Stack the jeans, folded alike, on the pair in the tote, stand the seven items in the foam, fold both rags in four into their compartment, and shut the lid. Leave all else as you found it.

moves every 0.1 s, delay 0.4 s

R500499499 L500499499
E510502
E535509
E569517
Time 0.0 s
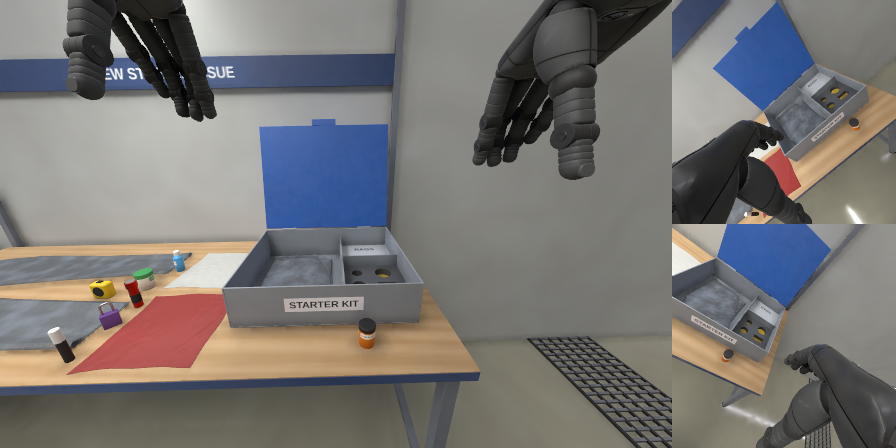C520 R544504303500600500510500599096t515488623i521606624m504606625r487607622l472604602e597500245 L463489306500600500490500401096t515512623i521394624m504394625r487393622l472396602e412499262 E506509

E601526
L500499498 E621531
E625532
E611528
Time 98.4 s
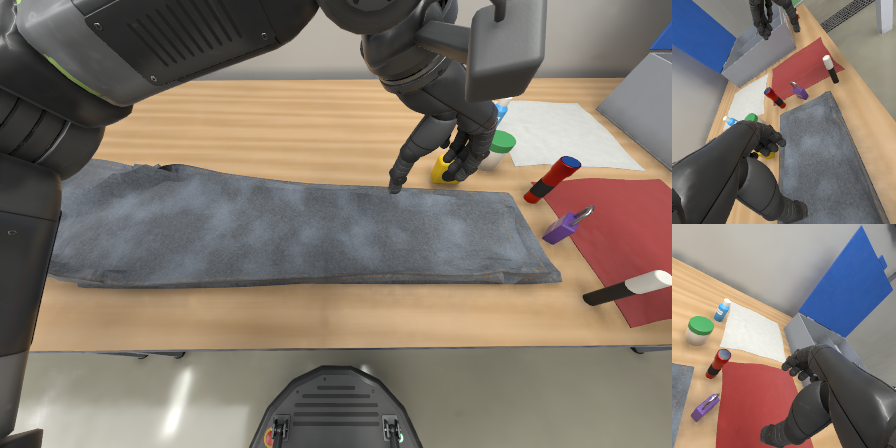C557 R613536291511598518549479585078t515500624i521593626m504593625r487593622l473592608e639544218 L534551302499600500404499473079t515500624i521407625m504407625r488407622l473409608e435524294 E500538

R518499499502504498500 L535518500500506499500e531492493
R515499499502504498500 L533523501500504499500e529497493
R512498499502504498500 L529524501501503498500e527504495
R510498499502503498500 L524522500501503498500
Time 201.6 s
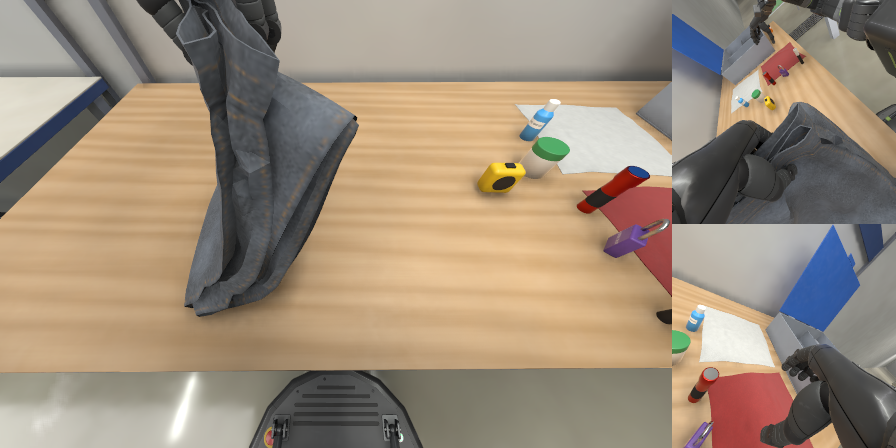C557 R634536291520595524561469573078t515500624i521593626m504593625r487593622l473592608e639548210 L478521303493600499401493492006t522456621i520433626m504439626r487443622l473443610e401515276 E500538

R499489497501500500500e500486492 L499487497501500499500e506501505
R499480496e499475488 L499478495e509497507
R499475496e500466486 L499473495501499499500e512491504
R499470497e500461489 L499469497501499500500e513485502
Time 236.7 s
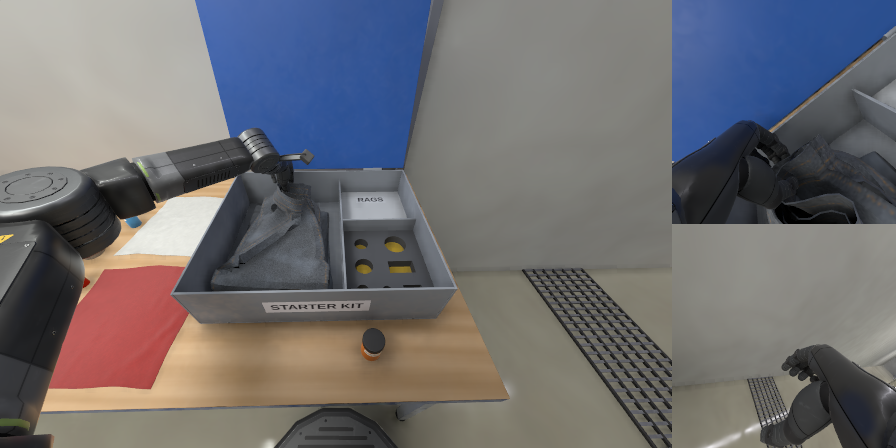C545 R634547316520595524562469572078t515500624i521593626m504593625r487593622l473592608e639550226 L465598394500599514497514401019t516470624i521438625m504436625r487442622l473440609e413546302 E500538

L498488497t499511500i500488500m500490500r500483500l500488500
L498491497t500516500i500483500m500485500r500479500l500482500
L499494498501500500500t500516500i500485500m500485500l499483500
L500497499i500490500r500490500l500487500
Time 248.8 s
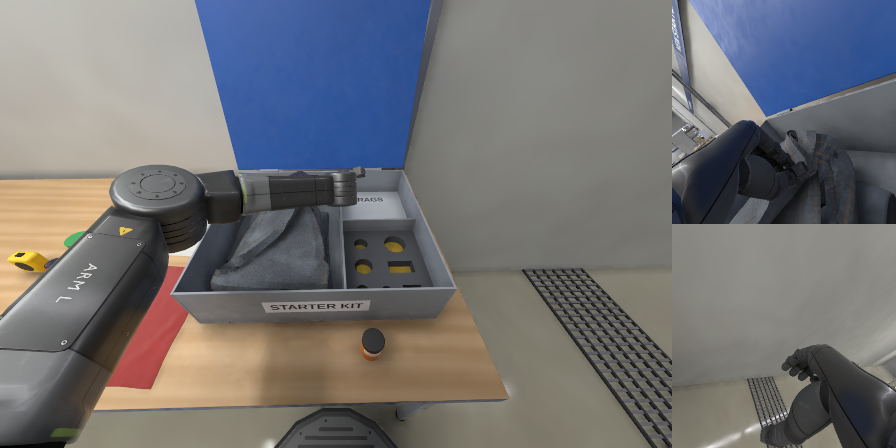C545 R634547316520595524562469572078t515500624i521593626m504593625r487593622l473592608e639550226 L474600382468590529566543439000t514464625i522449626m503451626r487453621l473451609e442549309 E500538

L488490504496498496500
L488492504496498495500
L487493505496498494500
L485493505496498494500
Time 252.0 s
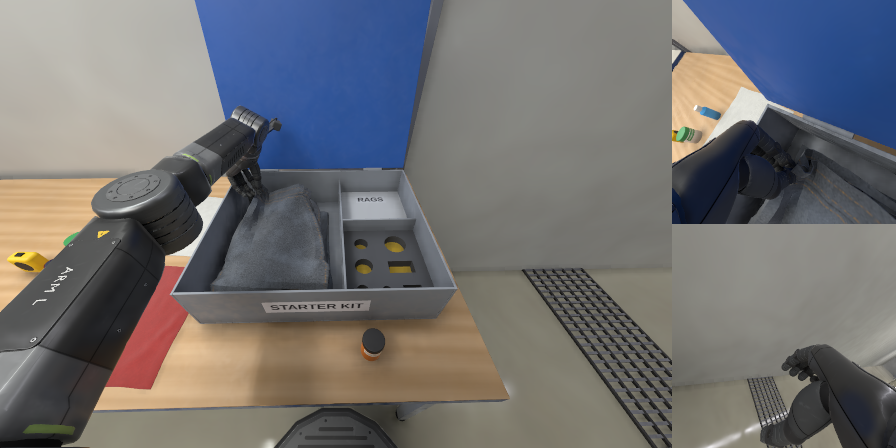C545 R634547316520595524562469572078t515500624i521593626m504593625r487593622l473592608e639549226 L440603394518598490586479453000t515463625i522449626m503451626r487453621l473451609e438551308 E500538

L499499499501500502500t502489495i499499498m501492499r500491500l498489501
L499499498501500502500t501507499i499486500m501484499r500483501l499484500
L499499498501500502500t501511499i499483500m500485499r500487500
Lt501513500i499487499m500488499r501490500
L499499499501500501500t500507500i500495499m500496500l501496500
L500499499502500502500t500501501i500502500m500500501
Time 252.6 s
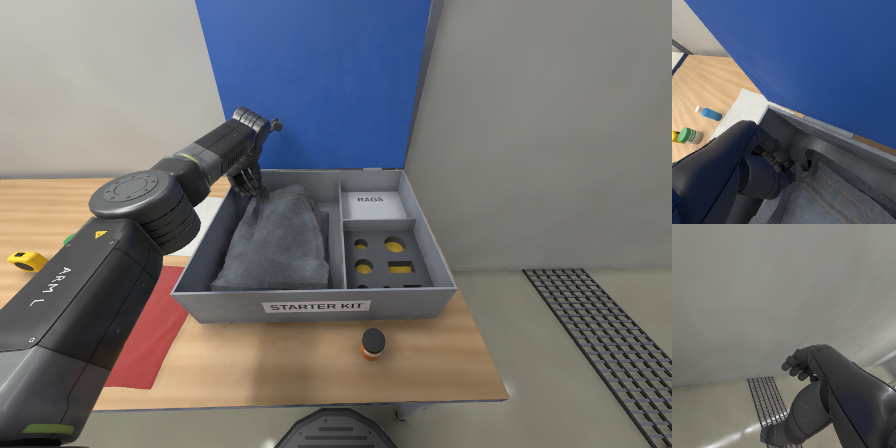C545 R634547316520595524562469572078t515500624i521593626m504593625r487593622l473592608e639549226 L440602394516598491586482452001t514461624i522446626m504446626r487446621l471444610e437551308 E500538

Ll501498500
L499499498501500502500
Lm500501500
L499499499501500502500
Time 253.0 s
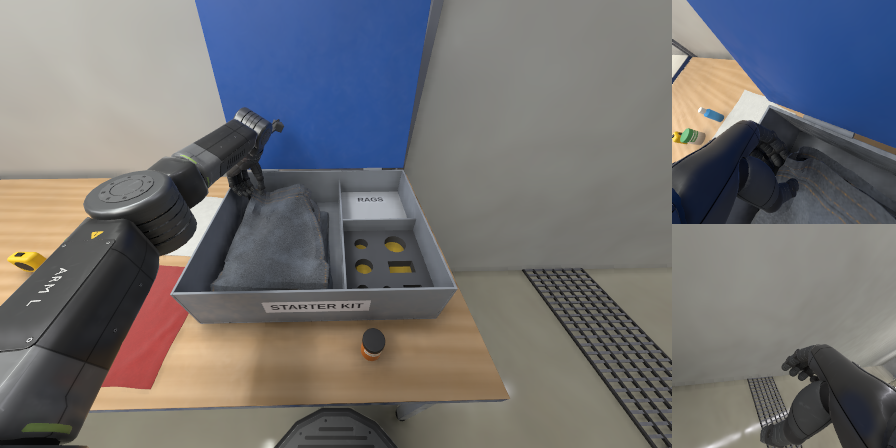C545 R634547316520595524562469572078t515500624i521593626m504593625r487593622l473592608e639550226 L440603394514599492586484452026t515473624i521432625m504432625r488434622l472434609e435552308 E500538

L500498499
L500498499501500502500
L499499499501500501500
hold
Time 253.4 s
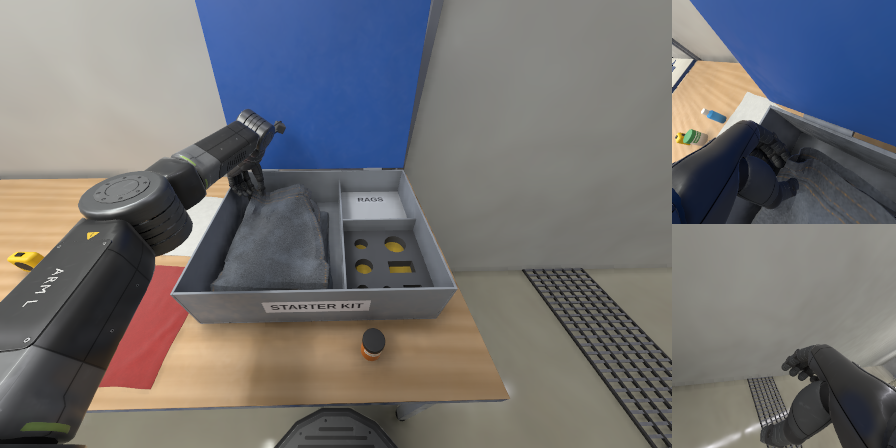C545 R634547316520595524562469572078t515500624i521593626m504593625r487593622l473592608e639550226 L440603394511599494587487452023t515472625i521434626m504434626r488434622l473432609e434552308 E500538

hold
hold
L499498498
L499494498501500501500t500504500i500496500m500496500r500496500l500496500
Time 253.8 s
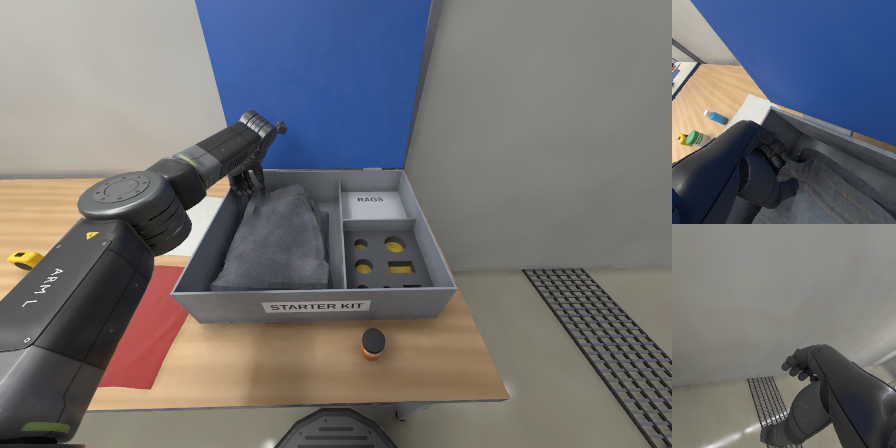C545 R634547316520595524562469572078t515500624i521593626m504593625r487593622l473592608e639550226 L440602394509599495587490452023t515472625i521434626m504435626r488434622l473432609e434552308 E500538

L498488499502501502500
L497482499502502504500
L497477498503502505500i500499500r500499500
L497475497503504505500t500506500i500495500m500494500r500495500l500494500e490484497
L498474496503507504500t500510500i500490500m500490500r500490500l500490500
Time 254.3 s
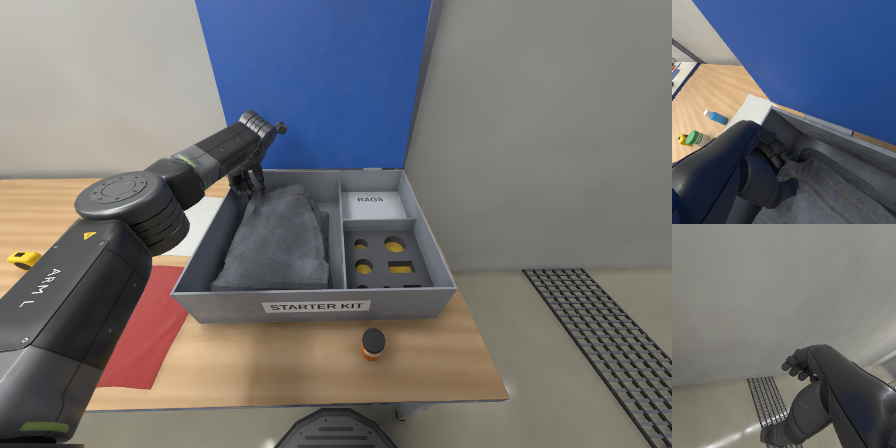C545 R634547316520595524562469572078t515500624i521593626m504593625r487593622l473592608e639550226 L440602394509600495587490452024t515472625i521434626m504434626r488433622l473431610e433551308 E500538

L499475493502510502500
L499477490501513501500
L499478486500514500500
L500480483499515499500
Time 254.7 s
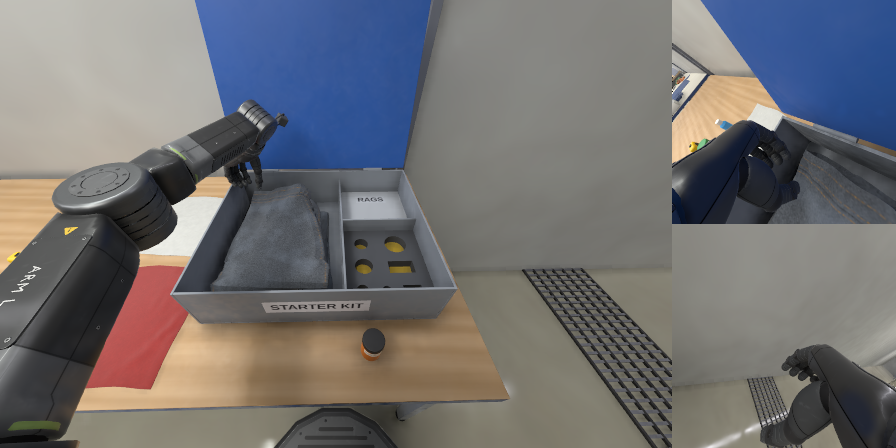C545 R634547316520595524562469572078t515500624i521593626m504593625r487593622l473592608e639549226 L439594394502600499586497448032t515476625i521430626m504430626r488429622l473427610e429547307 E500538

L500481480499514499500
L500483479500514500500t500502500i500499500m500499500r500499500l500498500
L500483478500514500500t500507500i500493500m500493500r500493500l500493500
L499484478500514500500t500510500i500490500m500490500r500490500
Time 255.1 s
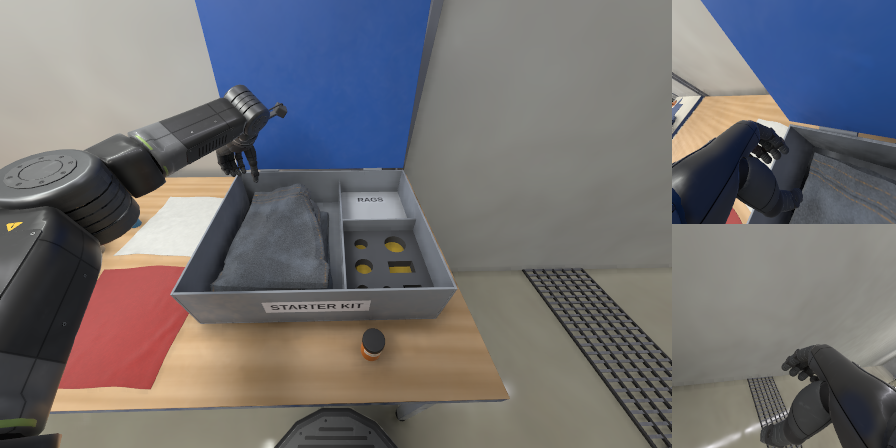C545 R634547316520595524562469572078t515500624i521593626m504593625r487593622l473592608e639550226 L439585390500600501576501435050t515485625i521421626m504421626r488420622l473418610e419542304 E500538

L498484478500514500500
L498484477500514499500l500497499e477493484
L498485476499513499500e478494483
L497485475499513500500e478496482
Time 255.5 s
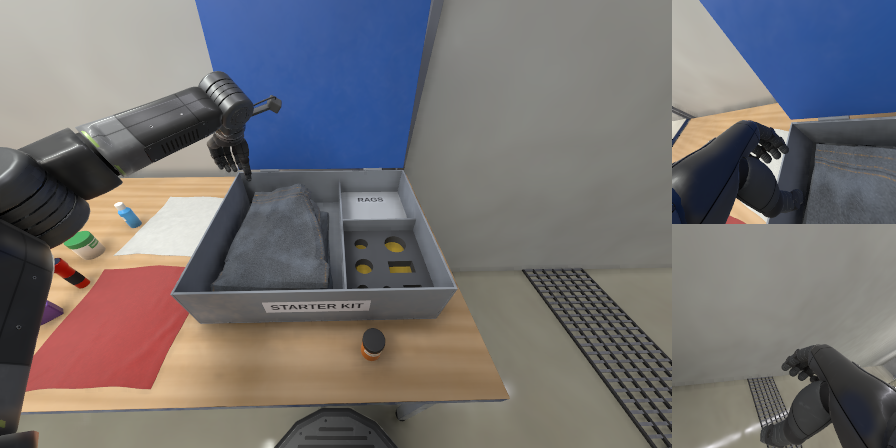C545 R634547316520595524562469572078t515500624i521593626m504593625r487593622l473592608e639550226 L439578382500600500561500421054t515487625i521419626m504419626r488418622l473415610e408539298 E500538

L497486473500513500500e478498482
L497486472500513500500e478498480
L496487471500513499500e479499480
L496487470500513499500e480499479
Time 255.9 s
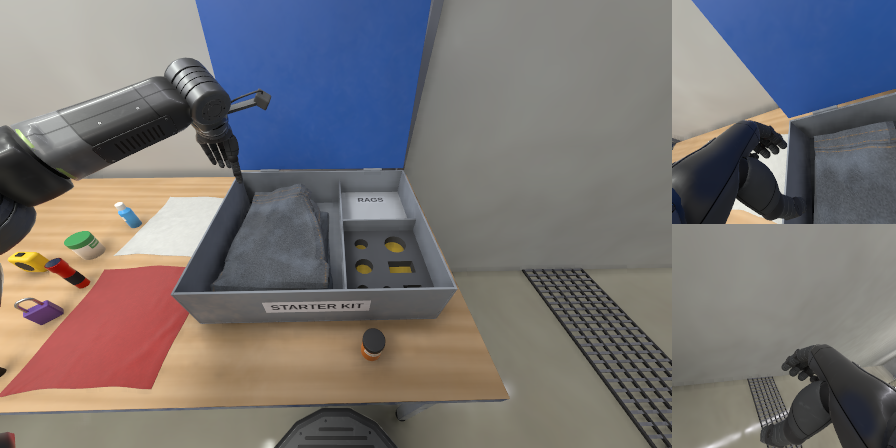C545 R634547317520595524562469572078t515500624i521593626m504593625r487593622l473592608e639550226 L439572373500600500545500411070t515495625i521411626m504411626r488410622l473410609e398537291 E500538

L496489468499513500500
L496489468499513500500
L496490471499512500500
L497493475500510500500
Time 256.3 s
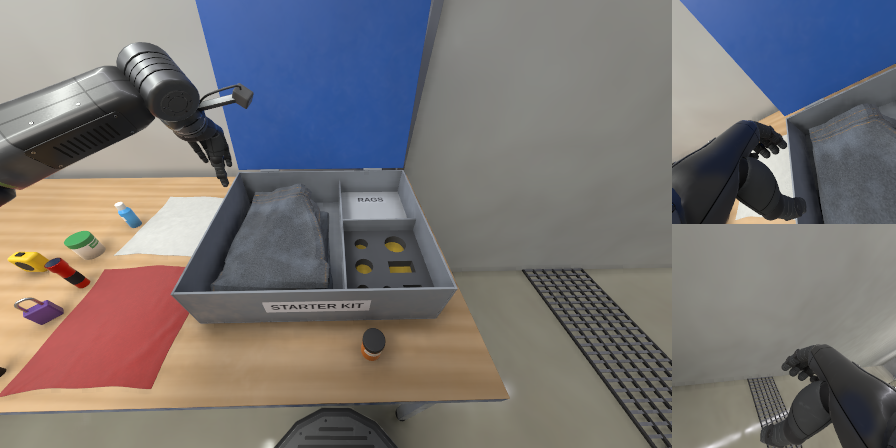C545 R634547316520595524562469572078t515500624i521593626m504593625r487593622l473592608e639549226 L438567364500600500529500404070t515496625i521411626m504411626r488410622l473410609e389536284 E500538

L497495480500507500500
L498496486500505500500
L499497493
R499499500
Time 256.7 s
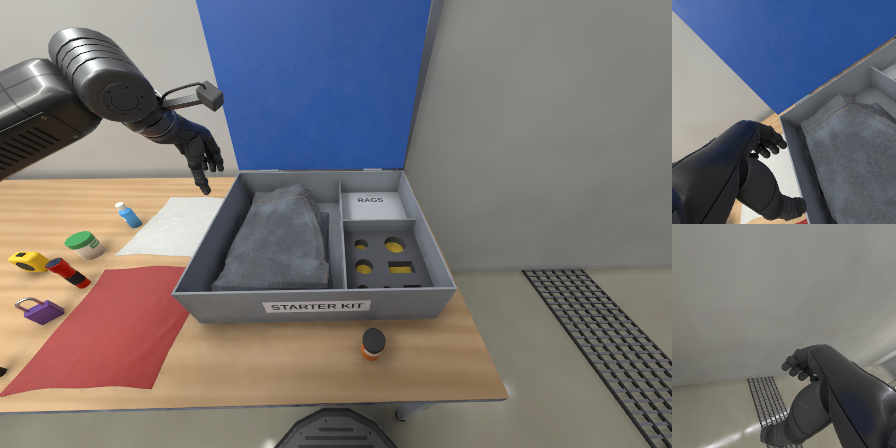C545 R634547317520595524562469572078t515500624i521593626m504593625r487593622l473592608e639550226 L437562350500600500509500400070t515496625i521411626m504411626r488410622l473410609e382537275 E500538

L499500500
hold
hold
hold
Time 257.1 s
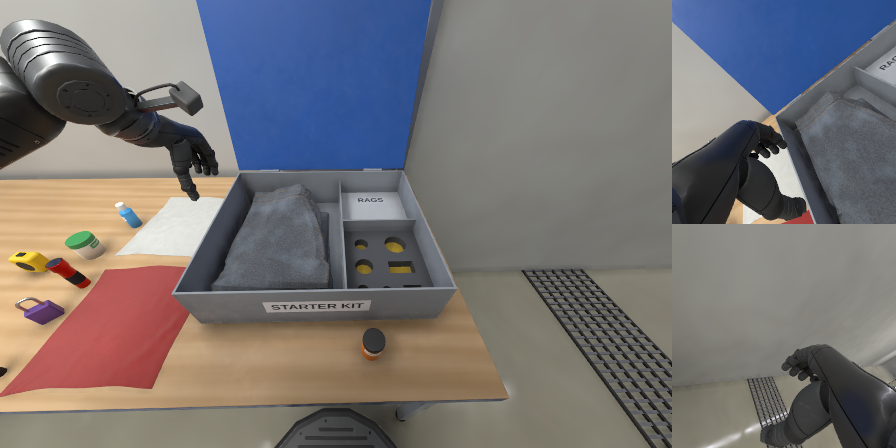C545 R634547317520595524562469572078t515500624i521593626m504593625r487593622l473592608e639550226 L436561344500600501502501400070t515496625i521411626m504411626r488410622l473410609e378538271 E500538

hold
L499500500
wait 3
B501504500
B505516502
L498500500 B510531503
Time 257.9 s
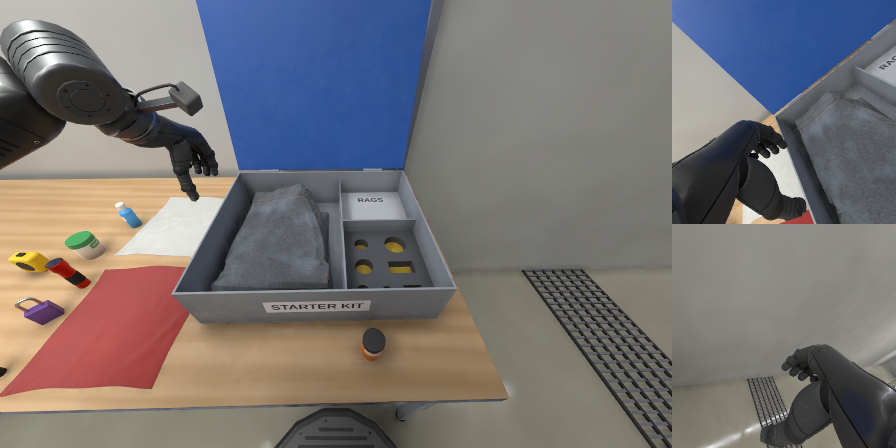C545 R634547317520595524562469572078t515500624i521593626m504593625r487593622l473592608e639550226 L436561344500600500502500400070t515496625i521411626m504411626r488410622l473410609e378538271 E500538

B513543505
B514547505
L497501502499500499500 B513542505
B510530503
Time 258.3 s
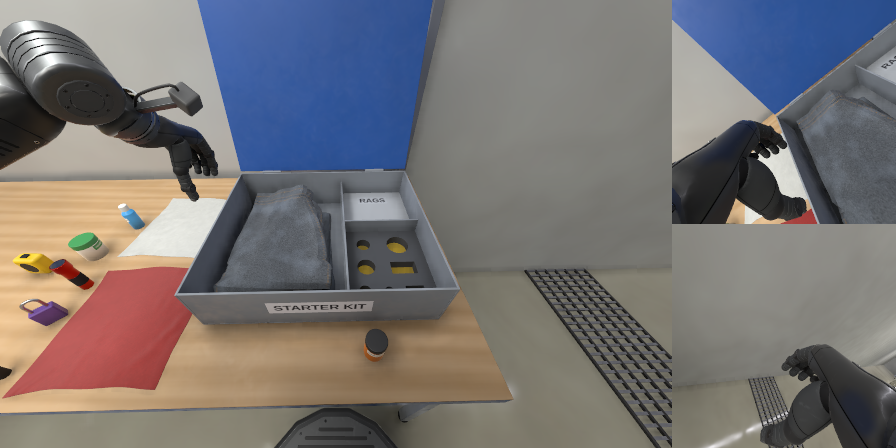C545 R633548317519595524562469572078t515500624i521593626m504593625r487593622l473592608e638550227 L435560344499600501502501400070t515496625i521411626m504411626r488410622l473410609e378538272 E500538

L508496498 B504514501
hold
hold
hold
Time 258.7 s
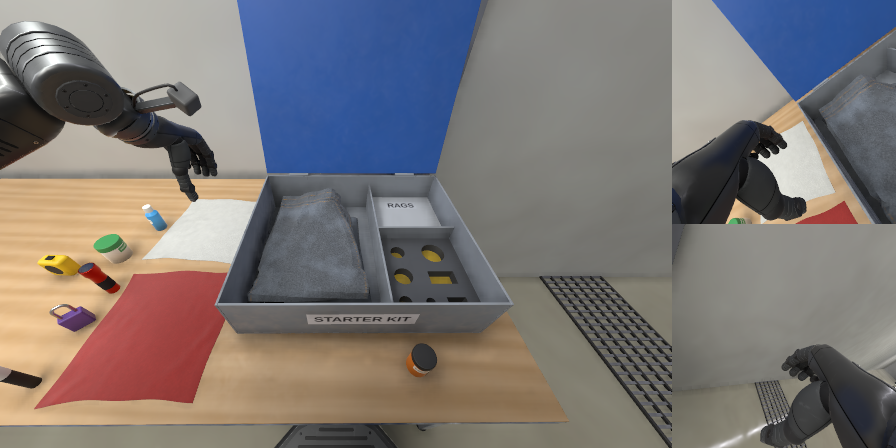C545 R634546317521595524561469573078t515500624i521593626m504593625r487593622l473592608e643550226 L436562344501600499502499400070t515496625i521411626m504411626r488410622l473410609e382538270 E500538

hold
hold
hold
hold
